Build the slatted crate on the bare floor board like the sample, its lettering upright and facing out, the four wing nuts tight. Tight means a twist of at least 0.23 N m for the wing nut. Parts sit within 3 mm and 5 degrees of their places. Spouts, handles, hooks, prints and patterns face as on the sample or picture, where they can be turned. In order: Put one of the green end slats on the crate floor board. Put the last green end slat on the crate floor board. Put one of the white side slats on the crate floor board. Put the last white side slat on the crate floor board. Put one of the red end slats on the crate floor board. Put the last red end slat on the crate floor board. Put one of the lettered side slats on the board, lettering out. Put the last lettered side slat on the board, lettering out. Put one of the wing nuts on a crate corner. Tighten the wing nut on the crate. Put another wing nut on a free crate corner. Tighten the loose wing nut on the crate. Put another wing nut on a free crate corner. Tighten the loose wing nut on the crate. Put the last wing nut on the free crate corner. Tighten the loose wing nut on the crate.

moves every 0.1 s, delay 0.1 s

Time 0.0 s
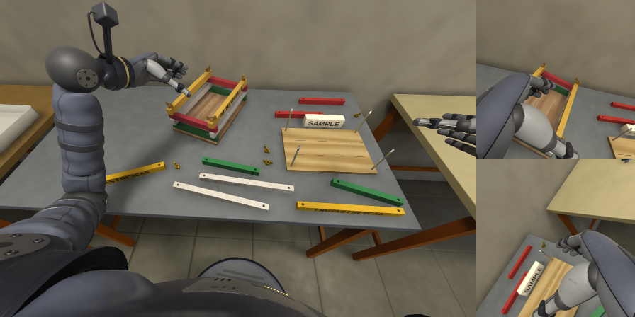C554 R599565320459544580591524533096t515488623i521606624m504606625r487607622l472604602e628586217 L462567361579558521525501403096t515512623i521394624m504394625r487393622l472396602e404608293

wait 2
Li501500500r500511501l500502501
Li502500500m501500500r500542494l502524507
Li502500500m502500500r502563467l506554496
Lr503549448l507560468
Ll505537455
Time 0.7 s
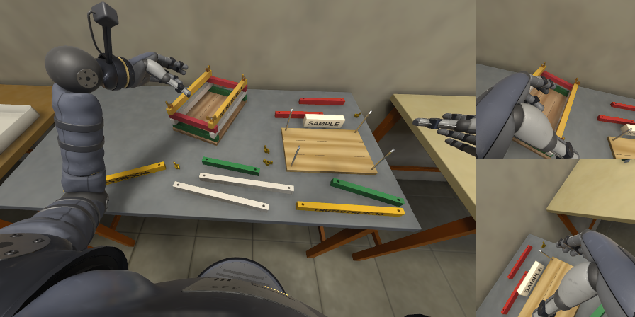C554 R599565320459544580591524533096t515488623i521606624m504606625r487607622l472604602e628586217 L462567361579558521525501403096t515512623i523395624m505394625r489451601l476439605e404608293

Ll501510466
Ll500500486
Lr500500498l500498495
Lr500499496l500499497
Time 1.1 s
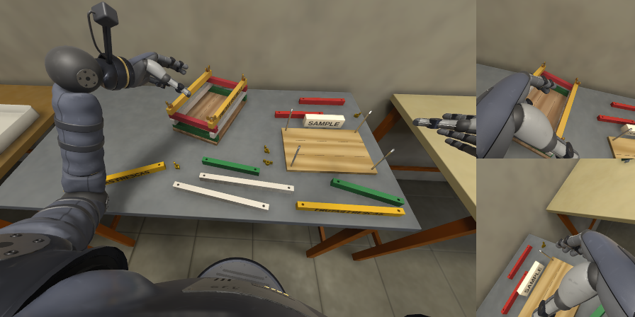C554 R599565320459544580591524533096t515488623i521606624m504606625r487607622l472604602e628586217 L462567361579558521525501403096t515512623i523394624m506394625r490460570l479462562e404608293

Ri501500500r500489501l500498501
Ri502500500m501500500r500458494l502476507 Lr500500498
Ri502500500m502500500r502437467l506446496
Rm502500500r503451448l507440468
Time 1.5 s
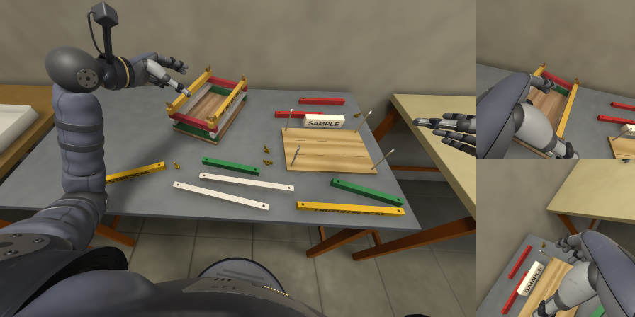C554 R599565320459544580591524533096t515488623i523605624m505606625r488561612l474575609e628586217 L462567361579558521525501403096t515512623i523394624m506394625r490460567l478461560e404608293

Rl505463455
Rl501490466
Rl500500486
Rr500500498l500502495
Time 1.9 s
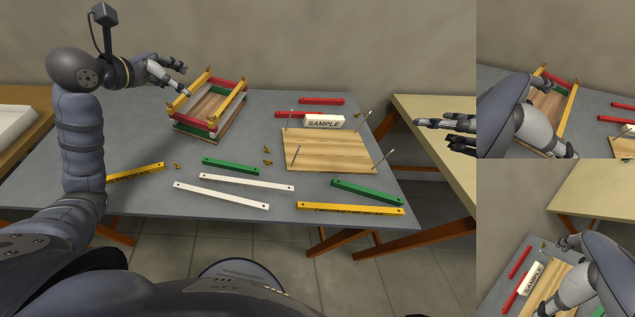C554 R599565320459544580591524533096t515488623i523606624m506606625r490539571l478538563e628586217 L462567361579558521525501403096t515512623i523394624m506394625r490460567l478461560e404608293

R500497500r500501496l500501497 L500497500
R500491500e500491500 L500491500e500491500
R500484500r500500498e499483499 L500484500e500483499
R500477500r500500499e500477500 L500477499e500477500
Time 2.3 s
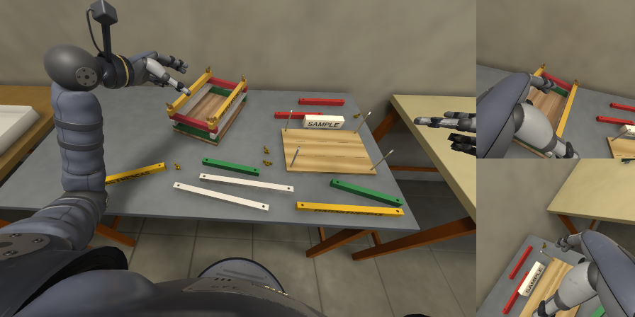C554 R599565320459544580591524533096t515488623i523606624m506606625r490540567l478539560e628585217 L462566361579558521525501403096t515512623i523394624m506394625r490460567l478461560e404607293

R500472499e502474502 L500472499e500475504
R500473500e502474502 L500473500e500475504
R500477500e501477501 L500478501e500478501
R500480500e500480500 L500480500e500480499
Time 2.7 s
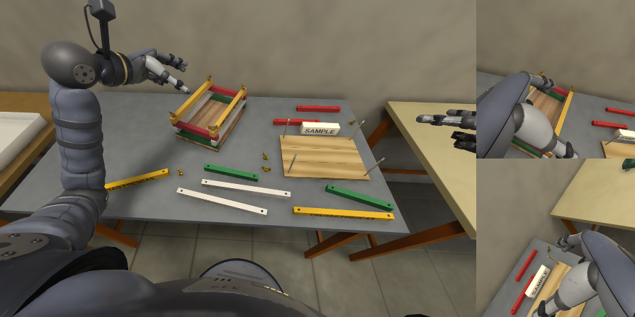C554 R599563320459544580591524533096t515488623i523606624m506606625r490540566l478539560e629584217 L462565361579558521525501403096t515512623i523394624m506394625r490460567l478461560e404606294

R500480500e499481500 L499480500e500480499
R500481500e499481499 L499481499e500480498
R500485500e497484497 L500485500e500483495
R500492500e497491497 L500492500e500490495
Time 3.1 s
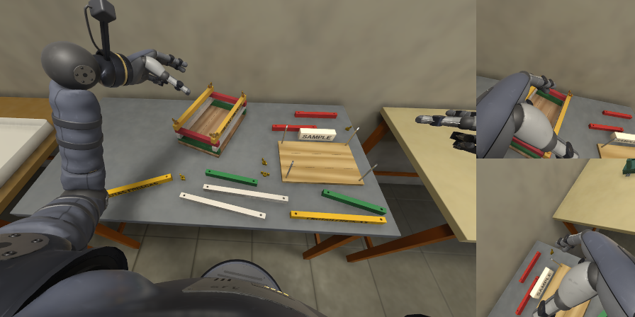C554 R599564320459544580591524533096t515488623i523606624m506606625r490540566l478539560e628585217 L462566361579558521525501403096t515512623i523394624m506394625r490460567l478461560e404607293

L500498500
hold
hold
hold
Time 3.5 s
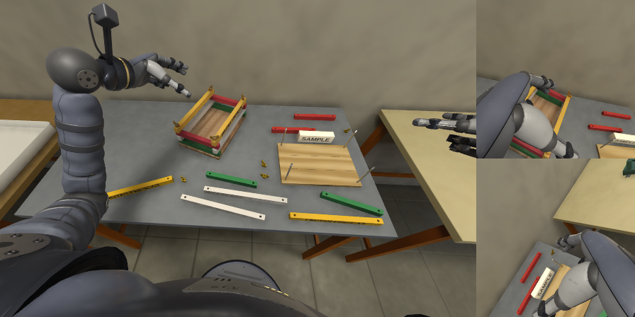C554 R599565320459544580591524533096t515488623i523606624m506606625r490540566l478539560e628586217 L462567361579558521525501403096t515512623i523394624m506394625r490460567l478461560e404608292

hold
B507500500
B518500500
B527500500
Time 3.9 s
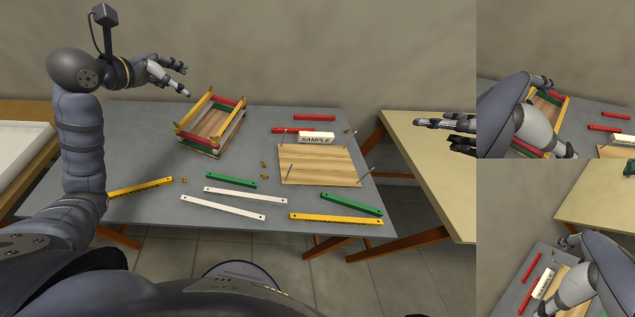C554 R599565320459544580591524533096t515488623i523606624m506606625r490540566l478539560e628586219 L462566361579558521525501403096t515512623i523394624m506394625r490460567l478461560e404608294

B525500500
B514500500
hold
hold
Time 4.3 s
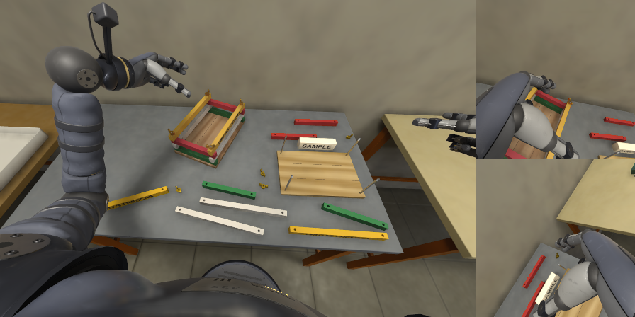C555 R599566320459545579591524533096t515488623i523606624m506606625r490540566l478539560e628585215 L462568361579559520525500403096t515512623i523394624m506394625r490460567l478461560e403607290

hold
R500501501
hold
hold
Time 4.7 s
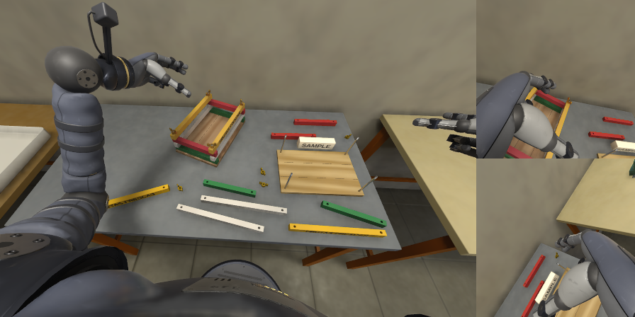C554 R599565320459545580591524533096t515488623i523606624m506606625r490540566l478539560e628586216 L462567361579558521525500403096t515512623i523394624m506394625r490460567l478461560e404608292

hold
hold
hold
hold
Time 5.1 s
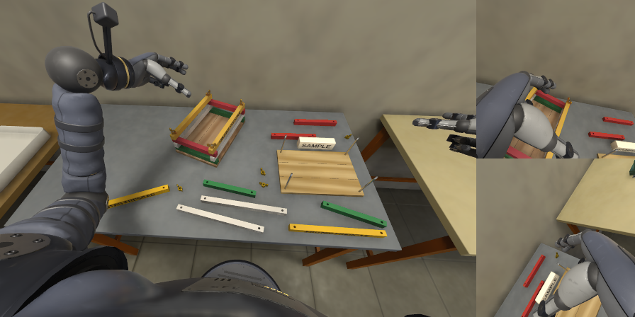C554 R599565320459544580591524533096t515488623i523606624m506606625r490540566l478539560e628586217 L462567361579558521525501403096t515512623i523394624m506394625r490460567l478461560e404608293

R500504501498499499500t500508501i500489501m500492500
R500507498496497498500t500512501i500485501m500488500
R500512496493494497500t500513501i500487500m500488500
R499518496490492495500t500512500i501489500m500488500
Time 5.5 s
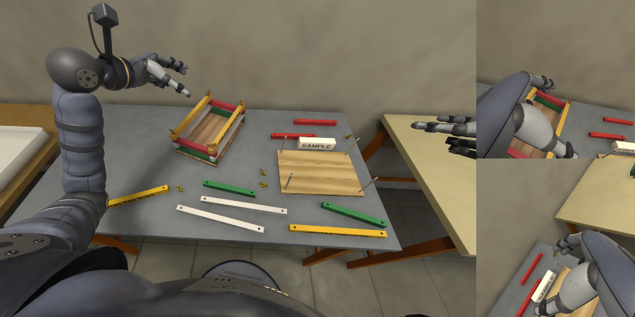C554 R599569319457550575590524536078t515499624i523591625m506595625r490540566l478539560e628585216 L462567361579558521525501403096t515512623i523394624m506394625r490460567l478461560e404608293

R499522497487490493500t500513500i501488500m500488500
R499524497486490492500t500512500i500488500m500488500
R499524496487489492500t500512500i500488500m500488500
R499525495487489491500t500510500i500490500m500488500
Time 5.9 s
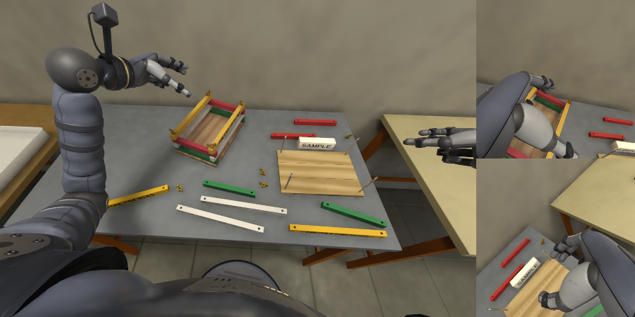C554 R598579317453568557587522545048t515514624i524576625m506580625r490540566l478539560e630581214 L462567361579558521525501403096t515512623i523394624m506394625r490460567l478461560e404608292

R499525495487489490500t500509500i500495500m500490500
R498525496488490490500t500502500i500497500m500495500
R498525496488490490500t500503500m500497500e508473501
R498525496488489489500t500501500e509465503
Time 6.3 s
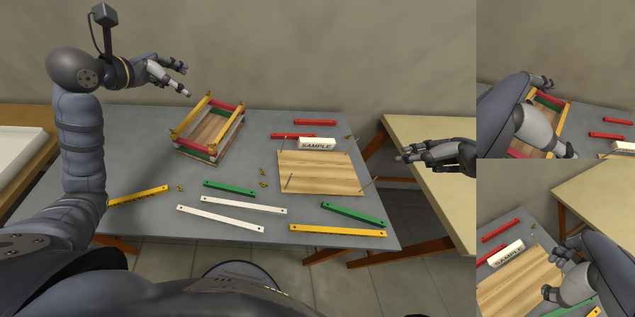C554 R598591314457583536582519555034t515521625i524570625m506570625r490540566l478539560e633572214 L462567361579558521525501403096t515512623i523394624m506394625r490460567l478461560e404608292

R497525496489489489500t500506499i499496499m500496499r500500498l501500498e507466508
R498525496490490489500t500502500i500498500m500499500r500500499l501500499e503487512
R498525496490490488500i500501500m500501500r500500501e500511514
R497526496490489488500r500500501l500500501e497524516
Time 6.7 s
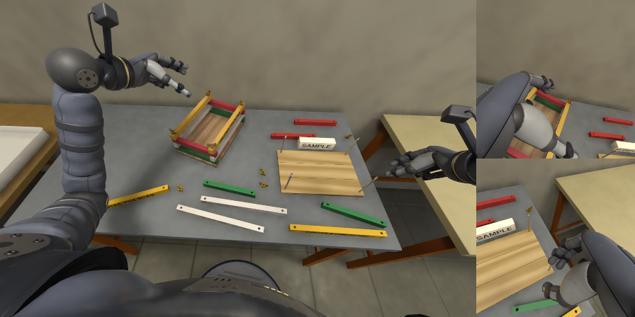C554 R597602312468593516575515564028t515524624i524568625m506569625r490540566l479539559e635566218 L462567361579558521525501403096t515512623i523394624m506394625r490460567l478461560e404608292

R496526496490489488500i500501500
R496526495491489487500
R496526495492489486500
R496526495492489486500
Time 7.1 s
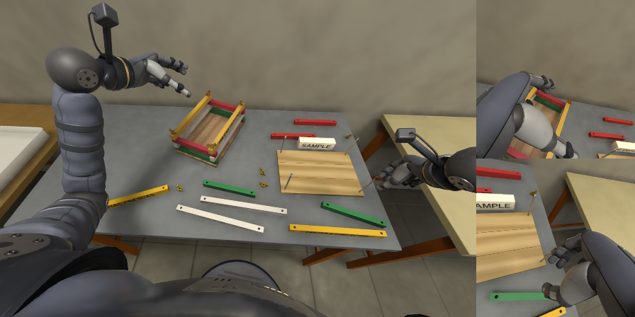C554 R596614309485599499566511574030t515524624i524569625m506570625r490540566l479539560e632576225 L462567361579558521525501403096t515512623i523394624m506394625r490460567l478461560e404608292

R496526495492489486500
R496527495493490486500
R496527495494490486500
R496527494494489486500
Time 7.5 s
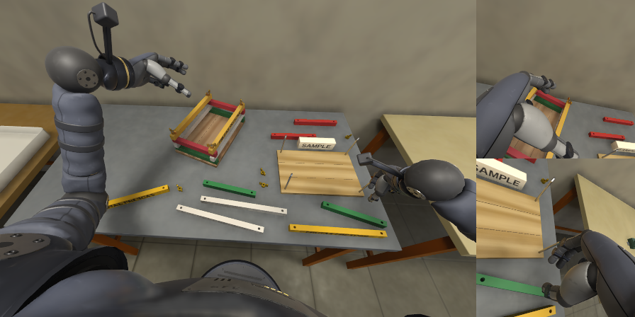C554 R595625307507599488556506583030t515524624i524569625m506570625r490540566l479539560e629584229 L462567361579558521525501403096t515512623i523394624m506394625r490460567l478461560e404608292

R496527494495489485500
R496527494496489485500
R496525494496490486500
R497523494496491487500
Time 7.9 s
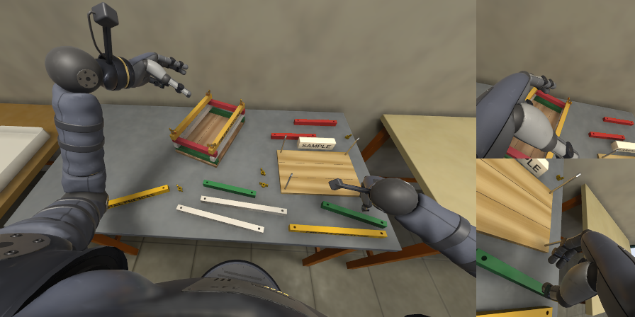C554 R595636304530594484543502590030t515524624i524569625m506570625r490540566l479539560e626591231 L462567361579558521525501403096t515512623i523394624m506394625r490460567l478461560e404608292

R497518496498493491500
R498511497499496494500
R499505499
R500501500500499499500
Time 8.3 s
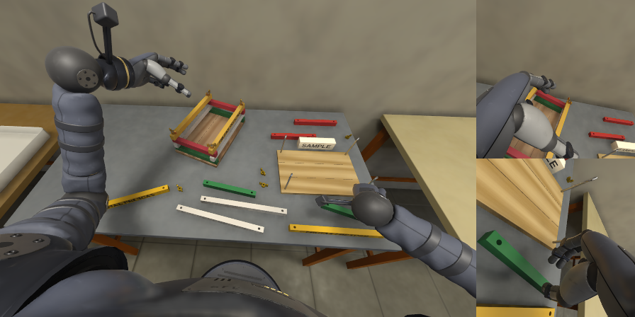C554 R594641303541590484536500593030t515524624i524569625m506570625r490540566l479539560e624594231 L462567361579558521525501403096t515512623i523394624m506394625r490460567l478461560e404608292

hold
hold
R500507499
R500514499
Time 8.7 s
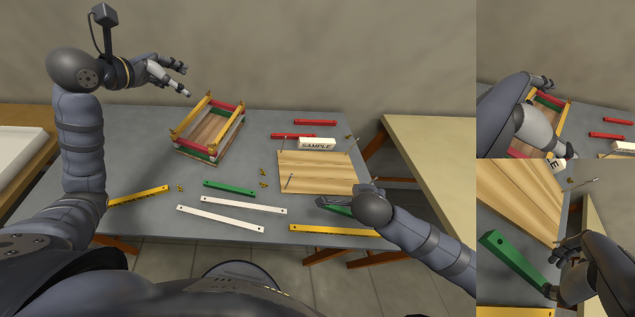C554 R595642303541590484536500593030t515524624i524569625m506570625r490540566l479539560e624594231 L462567361579558521525501403096t515512623i523394624m506394625r490460567l478461560e404608292

R500519499500501501500
R500520499
R500518500
R500514500
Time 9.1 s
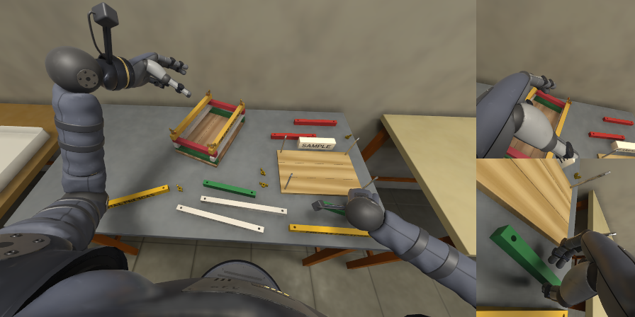C554 R594650302540590484537500593030t515524624i524569625m506570625r490540566l479539560e623596230 L462567361579558521525501403096t515512623i523394624m506394625r490460567l478461560e404608292

R500508500
hold
hold
Rt500505500i500497500m500496500
Rt500512500i500489500m500488500
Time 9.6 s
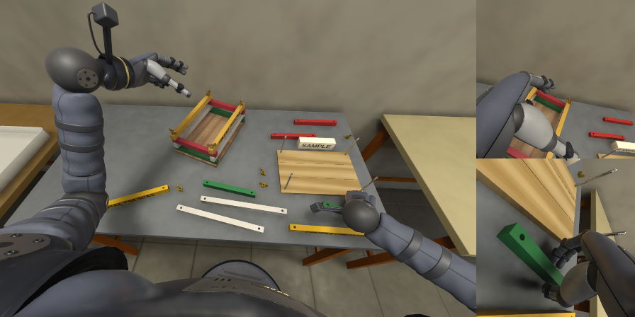C554 R595652302540590484536500593028t515525625i524568625m506569625r490540566l479539560e622597229 L462567361579558521525501403096t515512623i523394624m506394625r490460567l478461560e404608292

Rt500507500i500493500m500494500
R500501499t501507498i500497499m500497499r500500499l500500499
Rt501513495i499495498m500495497r500500497l500500497
Rt501515495i499494498m500493497l501500497
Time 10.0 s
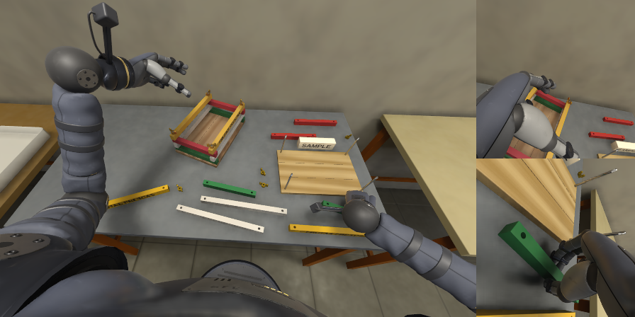C554 R595652302540590484536500593014t515533624i524563625m506563625r490540565l479539558e622597229 L462567361579558521525501403096t515512623i523394624m506394625r490460567l478461560e404608292

R500500500t501514496i499492498r500500497
Rm500492497r500500497l501501498
Rr500500497l500500498
Rm499493497r500500497l500500498
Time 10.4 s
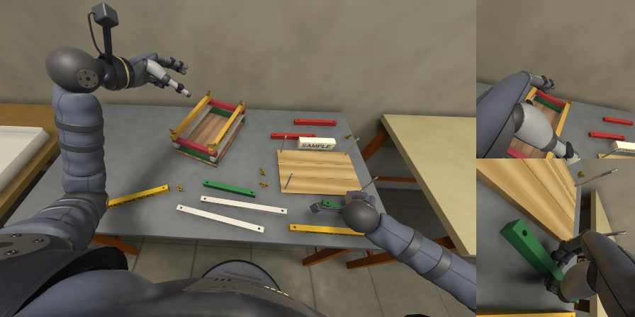C554 R594652302540590484536500593013t515534624i524562625m507562625r490540561l479540555e622597229 L462567361579558521525501403096t515512623i523394624m506394625r490460567l478461560e404608292

Rt501512496i499493498r500500497l500500498
R500499500
R500493500r500501498l500501498
R500484500500499500500
R501470502500497500500e508486504
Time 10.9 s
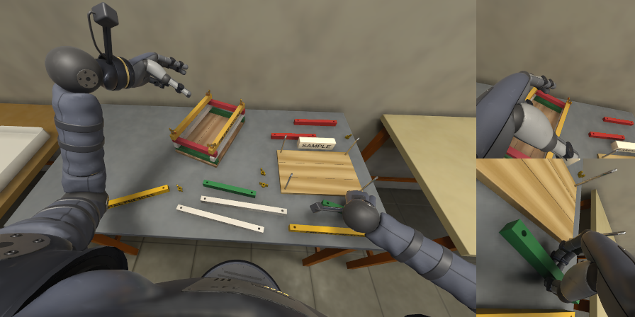C554 R594651302540590484536500593013t515533624i524562625m506562625r491541558l479540553e623596229 L462567361579558521525501403096t515512623i523394624m506394625r490460567l478461560e404608292

R501458504500494499500m500494498r499501499l500501499e512480505
R503454508500489499500t501515495m500493497
R504457511500484500500t501517494i499491497m500492497l500501499
R505464513500482500500t501519493m500491496r500501499
